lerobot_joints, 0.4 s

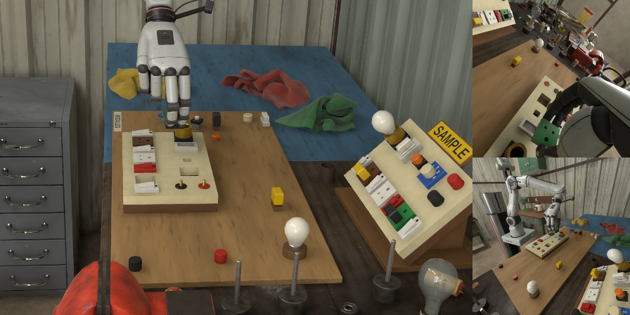R joints -10 14 95 -66 104 86, 579 -43 133, 2 1 -100, -20 -98 -1, 41, tips 21 35 176, 34 97 178, 9 97 177, -15 61 79, -31 60 73. Torso joints 329. Base. Camera 56 -1556 755, 37 83 -41, 92 -38 6
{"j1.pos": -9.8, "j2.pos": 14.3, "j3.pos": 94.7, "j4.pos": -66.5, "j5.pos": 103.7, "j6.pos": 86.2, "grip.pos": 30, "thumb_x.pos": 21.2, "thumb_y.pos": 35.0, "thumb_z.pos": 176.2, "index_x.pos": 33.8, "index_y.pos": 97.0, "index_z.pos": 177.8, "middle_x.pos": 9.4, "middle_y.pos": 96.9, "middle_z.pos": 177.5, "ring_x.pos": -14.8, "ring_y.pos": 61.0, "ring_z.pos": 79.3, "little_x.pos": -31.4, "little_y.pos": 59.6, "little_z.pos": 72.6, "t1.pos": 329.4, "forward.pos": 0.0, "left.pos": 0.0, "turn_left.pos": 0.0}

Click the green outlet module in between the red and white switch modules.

{"j1.pos": 1.1, "j2.pos": 20.6, "j3.pos": 87.2, "j4.pos": -67.7, "j5.pos": 127.5, "j6.pos": 97.7, "grip.pos": 19, "thumb_x.pos": 22.4, "thumb_y.pos": 52.3, "thumb_z.pos": 172.5, "index_x.pos": 32.5, "index_y.pos": 88.4, "index_z.pos": 175.5, "middle_x.pos": 8.9, "middle_y.pos": 88.0, "middle_z.pos": 174.5, "ring_x.pos": -15.1, "ring_y.pos": 61.6, "ring_z.pos": 78.8, "little_x.pos": -30.7, "little_y.pos": 59.5, "little_z.pos": 72.7, "t1.pos": 329.4, "forward.pos": 0.0, "left.pos": -0.1, "turn_left.pos": 0.0}
